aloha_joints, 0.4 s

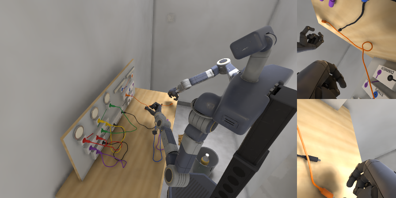R joints 39 84 -116 90 40 -55 75, 559 -198 54, -1 -14 -99, 100 -2 -1, 11, tips 17 29 106, 18 66 108, 7 44 74, -10 40 66, -21 39 60. L joints 90 27 -118 106 -9 -11 -81, 538 118 156, 98 13 14, -17 91 39, 13, tips 17 -27 106, 17 -66 108, 7 -43 74, -10 -40 66, -21 -39 60. Torso joints 637. Base. Camera -124 721 878, 59 -54 -59, -66 -75 2
[1.564, 0.472, -2.060, 1.852, -0.149, -0.189, -1.412, 0.14, 0.017, -0.027, 0.106, 0.017, -0.066, 0.108, 0.007, -0.043, 0.074, -0.010, -0.040, 0.066, -0.021, -0.039, 0.060, 0.679, 1.464, -2.033, 1.569, 0.705, -0.955, 1.309, 0.11, 0.017, 0.029, 0.106, 0.018, 0.066, 0.108, 0.007, 0.044, 0.074, -0.010, 0.040, 0.066, -0.021, 0.039, 0.060, 0.637, 0.000, 0.000, 0.000]

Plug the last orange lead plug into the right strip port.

[1.534, 0.679, -2.084, 1.931, 0.118, 0.121, -1.290, 0.09, 0.018, -0.031, 0.105, 0.019, -0.060, 0.106, 0.006, -0.043, 0.073, -0.010, -0.040, 0.065, -0.021, -0.039, 0.059, 0.678, 1.462, -2.033, 1.569, 0.702, -0.956, 1.311, 0.11, 0.017, 0.029, 0.106, 0.018, 0.066, 0.108, 0.007, 0.044, 0.074, -0.010, 0.040, 0.065, -0.021, 0.039, 0.060, 0.638, 0.000, 0.000, 0.000]
